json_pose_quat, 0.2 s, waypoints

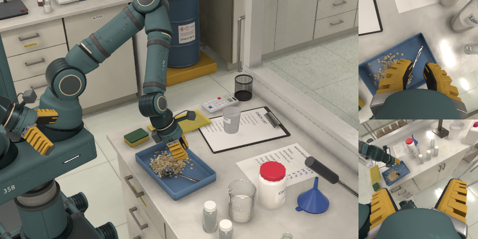R 402 -23 392, 41 69 -60, 84 -54 -4, 87. L 405 377 128, 28 32 -91, 75 -66 0, 25. Camera 1406 -386 1127, -65 49 -57, 63 78 -4
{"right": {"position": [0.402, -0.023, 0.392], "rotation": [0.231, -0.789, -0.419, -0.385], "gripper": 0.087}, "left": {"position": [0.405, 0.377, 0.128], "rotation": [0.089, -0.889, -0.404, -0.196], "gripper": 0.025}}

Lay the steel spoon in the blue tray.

{"right": {"position": [0.402, -0.022, 0.392]}, "left": {"position": [0.406, 0.378, 0.154], "rotation": [0.091, -0.887, -0.407, -0.197], "gripper": 0.023}}
